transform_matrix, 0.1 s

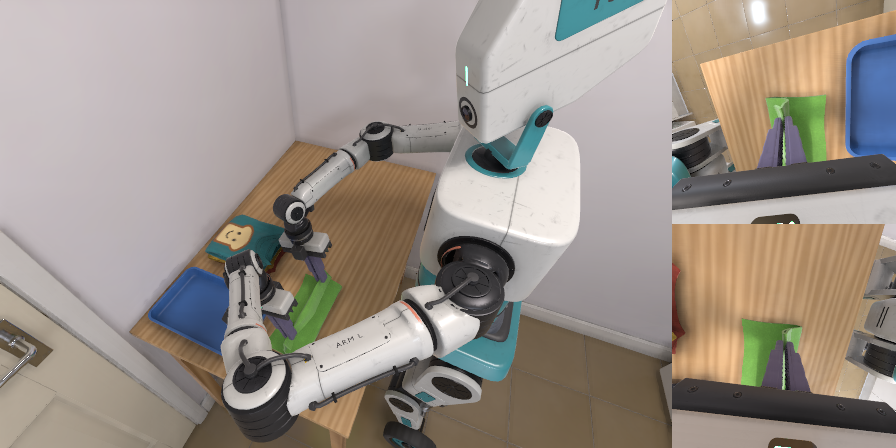R 391 90 854, -27 -2 -96, -96 -5 27, 5. L 383 274 854, -28 -2 -96, 96 4 -28, 5. Base. Camera 105 548 1662, 31 -60 -74, -90 -44 -1
right matrix: 0.050 -0.962 -0.268 0.391 -0.999 -0.046 -0.022 0.090 0.009 0.269 -0.963 0.854; gripper: 0.005
left matrix: -0.047 0.960 -0.278 0.383 0.999 0.044 -0.019 0.274 -0.006 -0.278 -0.961 0.854; gripper: 0.005
base: 0.000 0.000 0.000

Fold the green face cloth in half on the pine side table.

right matrix: 0.049 -0.962 -0.267 0.393 -0.999 -0.045 -0.022 0.090 0.009 0.268 -0.963 0.852; gripper: 0.007
left matrix: -0.048 0.961 -0.273 0.384 0.999 0.044 -0.020 0.274 -0.008 -0.274 -0.962 0.853; gripper: 0.007
